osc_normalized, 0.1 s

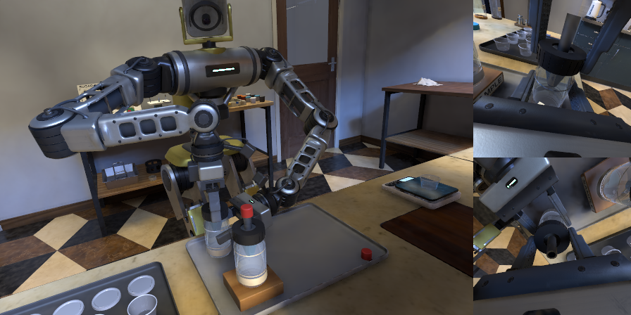R 371 -213 114, 0 0 -100, 91 -42 0, 57. L 371 -218 59, -7 -98 -17, -100 7 0, 57. Base. Camera 890 -473 429, -80 51 -33, 56 83 -8

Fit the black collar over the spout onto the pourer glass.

[0.000, 0.000, 0.000, -0.001, 0.000, -0.321, 0.15, 0.000, 0.000, 0.000, 0.000, 0.000, 0.000, 0.14, 0.000, 0.000, 0.000]
